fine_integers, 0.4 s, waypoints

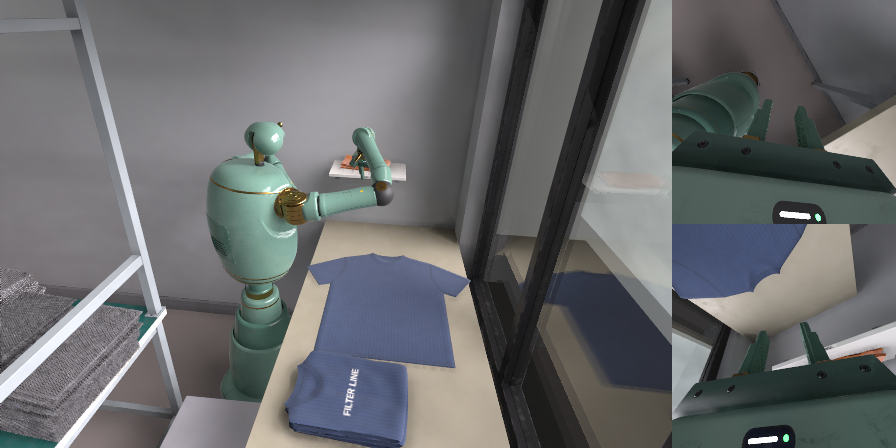R 482 -190 1241, 31 13 -94, -36 93 0, 44. L 336 208 872, 3 21 -98, 99 -13 0, 33. Base. Camera -709 -1323 1877, 59 66 -47, 75 -66 1
48159,-18982,124131,-5109,27540,948,4400,33551,20772,87236,-22469,-19798,-2355,3295,0,0,0

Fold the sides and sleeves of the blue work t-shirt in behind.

48104,-19020,124137,-5108,27539,945,4400,33524,20741,87256,-22471,-19798,-2367,3295,-3192,1344,-2428
